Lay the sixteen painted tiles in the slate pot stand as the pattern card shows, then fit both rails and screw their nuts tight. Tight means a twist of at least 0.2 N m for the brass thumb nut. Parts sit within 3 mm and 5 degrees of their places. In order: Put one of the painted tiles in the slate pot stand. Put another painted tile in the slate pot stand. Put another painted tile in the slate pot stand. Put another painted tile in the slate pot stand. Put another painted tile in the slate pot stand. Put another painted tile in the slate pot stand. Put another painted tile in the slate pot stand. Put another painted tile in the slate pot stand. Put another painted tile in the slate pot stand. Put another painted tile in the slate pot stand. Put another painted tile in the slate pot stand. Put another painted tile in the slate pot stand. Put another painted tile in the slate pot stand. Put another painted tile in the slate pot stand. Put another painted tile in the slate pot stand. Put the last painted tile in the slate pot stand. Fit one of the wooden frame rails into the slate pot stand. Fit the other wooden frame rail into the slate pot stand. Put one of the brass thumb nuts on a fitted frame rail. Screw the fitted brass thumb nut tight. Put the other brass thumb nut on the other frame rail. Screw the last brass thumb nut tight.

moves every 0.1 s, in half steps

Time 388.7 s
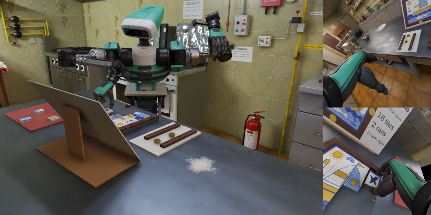C520 R430605525498600498429497430031t515514624i514573625m507545562r490543556l478542551e371549580 L567544558500599485498515599096t515512623i521394624m504394625r487393622l472396602e602552646

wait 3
Rt499514498
R499498503
hold
R500498500
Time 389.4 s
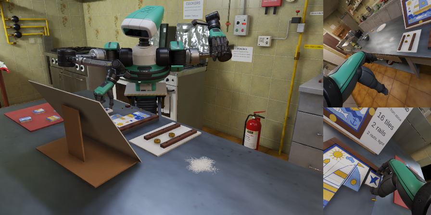C520 R430605525498600498429498429031t514514624i514573625m507545562r490543556l478542551e371549580 L567544558500599485498515599096t515512623i521394624m504394625r487393622l472396602e602552646

hold
R500502500t502514498
R497512499501498497500
R495522498500498496500
R495526498
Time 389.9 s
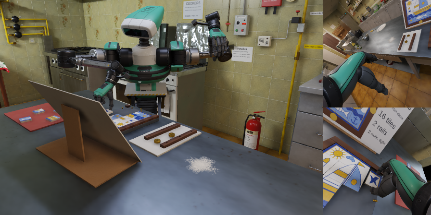C520 R429607525500600499430499429031t514514624i514573625m507545562r490543556l478542551e370550581 L567544558500599485498515599096t515512623i521394624m504394625r487393622l472396602e602552646

R497524499
R504516498
R507510496
hold
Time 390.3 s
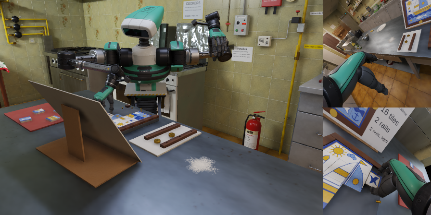C520 R430611524500600498430499429031t514514624i514573625m507545562r490543556l478542551e371552580 L567544558500599485497515599096t515512623i521394624m504394625r487393622l472396602e602552646

hold
hold
R497498499498500501500t500507499i501493499
R497498499497500504500t499500500i499500500
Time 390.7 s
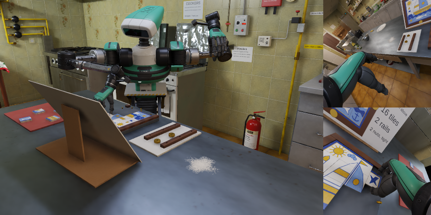C520 R430611524499600498430498429032t514513624i514573625m507545562r490543556l478542551e371552580 L567544558500599485498515599096t515512623i521394624m504394625r487393622l472396602e602552646

R498496501493500508500t500499500i500501500
R502492504489500513500t500499500i500502500
R502490504488502516500t500498500i500502500
R499490503488502516500t500497500i500502500
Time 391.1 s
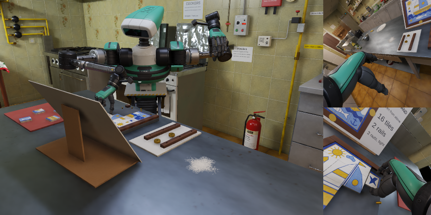C520 R429609524490599490430486430035t514511624i514576625m507545562r490543556l478542551e373552578 L567544558500599485497515599096t515512623i521394624m504394625r487393622l472396602e602552646

R492496493492500511500t501493500i501510500m500499504r500500503l500499501
R484500484t501495500i501510500m500498507r500499504l501498505
R479500478t501498500m500499508r500498507l500499504
R481498478m500499507l500499503e494492506
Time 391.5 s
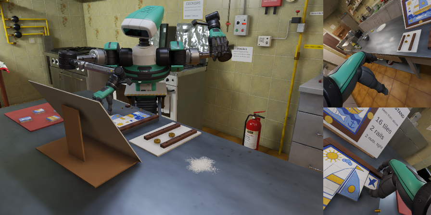C520 R426609521487598488431482430044t515506624i515586625m507544570r490541562l478540555e373552579 L567544558500599485498515599096t515512623i521394624m504394625r487393622l472396602e602552646

R487498484m500500505r500501503l500500502
R493498492r500500502
R500500500r500500502l501500502
R503496505r500499502
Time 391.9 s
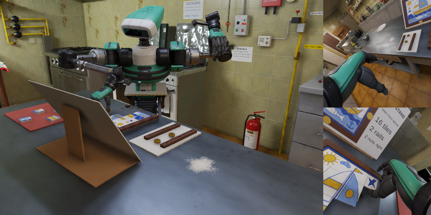C520 R425609519487598488431482430044t515505624i515586625m507543574r490541565l479540557e373551579 L567544558500599485497515599096t515512623i521394624m504394625r487393622l472396602e602552646

R500478504t500502500l500500502
R492460502
R468458504502498499500r500500501
R440466508503498496500
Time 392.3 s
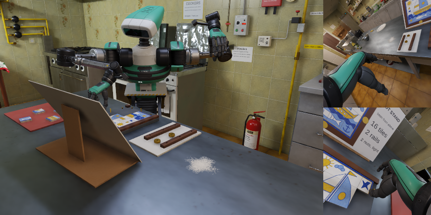C520 R421602520487598488431483429043t515507624i515586625m507543574r490540566l478540559e370549582 L567544558500599485498515599096t515512623i521394624m504394625r487393622l472396602e602552646

R408482511504496495500l501499501e432496576
R389492513506494494500 Le500500500
R382496514506494494500
R382502514508494493500
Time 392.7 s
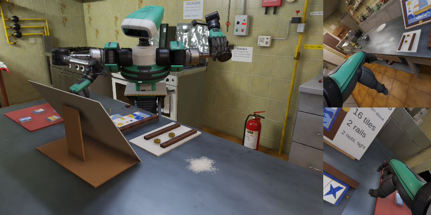C520 R397600523492599493434489426043t515507624i515586625m507543574r490540566l479539560e355550600 L567544558500599485498515599096t515512623i521394624m504394625r487393622l472396602e602552646

R383498512506492494500
R381502512506494494500
R386520512506494494500
R397542511506494494500
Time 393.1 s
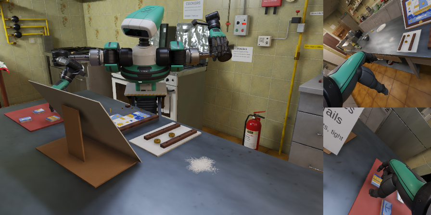C520 R372603525497600498437497422043t515507624i515586625m507543574r490540566l479539560e347555619 L567544558500599485498515599096t515512623i521394624m504394625r487393622l472396602e602552646

R422548508
R453538505502498499500
R479520503
hold
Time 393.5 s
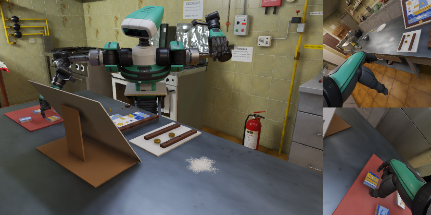C520 R363610526498600500439499421043t515507624i515586625m507543574r490540566l479539560e346557626 L567544558500599485498515599096t515512623i521394624m504394625r487393622l472396602e602552646

hold
hold
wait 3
R502500499
hold
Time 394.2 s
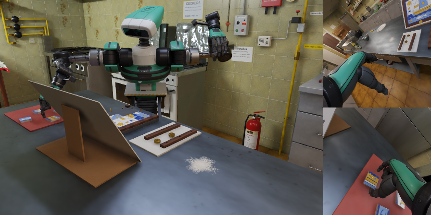C520 R364610526498600499438498421043t515507624i515586625m507543574r490540566l479539560e346557625 L567544558500599485498515599096t515512623i521394624m504394625r487393622l472396602e602552646

hold
hold
R502508499t500505500i500495500
R503518501499500498500
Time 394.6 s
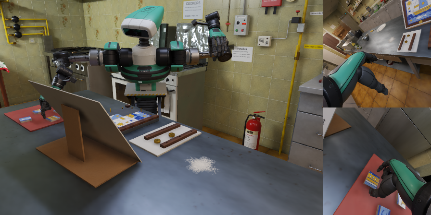C520 R364612526498600499438499421040t515509624i515584625m507543574r490540566l479539560e346557625 L567544558500599485498515599096t515512623i521394624m504394625r487393622l472396602e602552646

R503524501t500505500i500495500
R500526500t500504500i500495500
R500518500t500504500i500495500
Ri500495500
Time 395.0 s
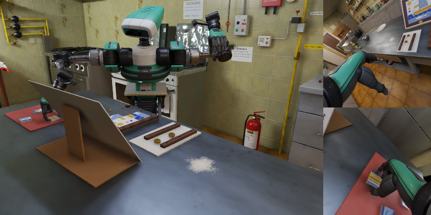C520 R364615526499600499438499421033t514513624i515578625m507543574r490540566l479539560e346558625 L567544558500599485498515599096t515512623i521394624m504394625r487393622l472396602e602552646

Rt501504501i500495500
Rt501504501i500498500
Rt501503500i500497499
Rt501508499i501493499m500500498r500500498l500501498
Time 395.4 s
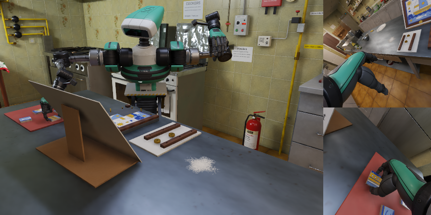C520 R364615526500600499438499421031t514513624i515576625m507543574r490540566l479539560e346558625 L567544558500599485498515599096t515512623i521394624m504394625r487393622l472396602e602552646

Rt501513498i501488498m500500497r500500497l501500497
R497504499t501514498m500500497
R497486499t501515498i501488498m500500497r500500497l501500497
R500464500m500500497r500500497
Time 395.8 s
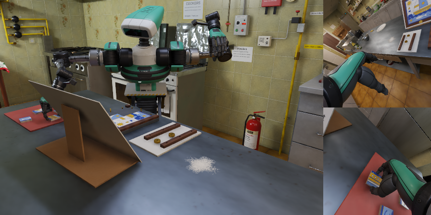C520 R364613526499600499438499421030t514514624i515574625m507544570r490540563l479539556e346558625 L567544558500599485498515599096t515512623i521394624m504394625r487393622l472396602e602552646

R512444500498488501500t501515498m500500497l500500498
R527440503498474501500m500500497r500500497l500500498
R549448505500456500500
R567462506500438500500i502487498m500500497r500500497l500501498
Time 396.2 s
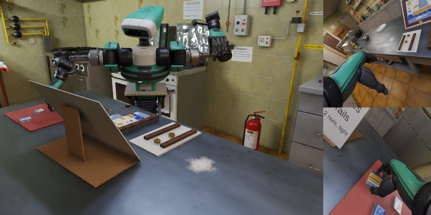C520 R372602527499600499460499409029t515515624i515575625m507544566r490540560l479539554e346557628 L567544558500599485498515599096t515512623i521394624m504394625r487393622l472396602e602552646

R576480506500428500500
R580492504500424500500
R583500505500422500500m500501498r500501498l500501499
R585500506499422498500
